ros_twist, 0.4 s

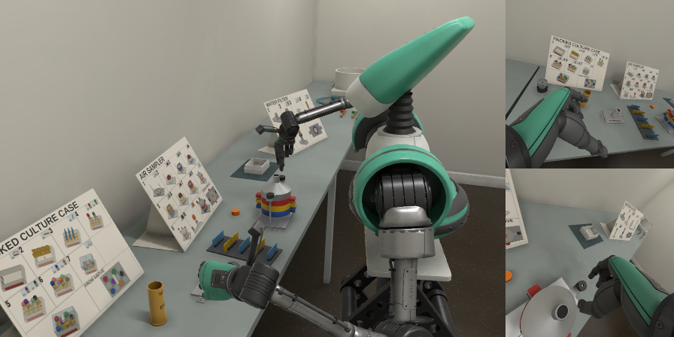R 366 -533 188, -1 -1 -100, 29 -96 1, 30, tips 15 16 124, 15 78 125, 6 44 74, -10 40 66, -22 39 59. L 377 284 242, 0 -82 -57, -100 1 -1, 68, tips 15 9 124, 15 -103 125, 6 -44 74, -10 -40 66, -21 -39 60. Base. Camera 154 1136 828, 17 -92 -36, -98 -18 -1

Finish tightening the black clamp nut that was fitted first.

right_twist: {linear: {x: 0.005, y: 0.052, z: 0.003}, angular: {x: -0.01, y: 0.01, z: 0.70}}
right_gripper: {position: 0.030}
right_thumb: {thumb_x: 0.000, thumb_y: 0.000, thumb_z: 0.000}
right_index: {index_x: 0.000, index_y: 0.000, index_z: 0.000}
right_middle: {middle_x: 0.000, middle_y: 0.000, middle_z: 0.000}
right_ring: {ring_x: 0.000, ring_y: 0.000, ring_z: 0.000}
right_little: {little_x: 0.000, little_y: 0.000, little_z: 0.000}
left_twist: {linear: {x: 0.000, y: 0.000, z: 0.000}, angular: {x: 0.00, y: 0.00, z: 0.00}}
left_gripper: {position: 0.068}
left_thumb: {thumb_x: 0.000, thumb_y: 0.000, thumb_z: 0.000}
left_index: {index_x: 0.000, index_y: 0.000, index_z: 0.000}
left_middle: {middle_x: 0.000, middle_y: 0.000, middle_z: 0.000}
left_ring: {ring_x: 0.000, ring_y: 0.000, ring_z: 0.000}
left_little: {little_x: 0.000, little_y: 0.000, little_z: 0.000}
cmd_vel: {linear: {x: 0.000, y: 0.000}, angular: {z: 0.000}}
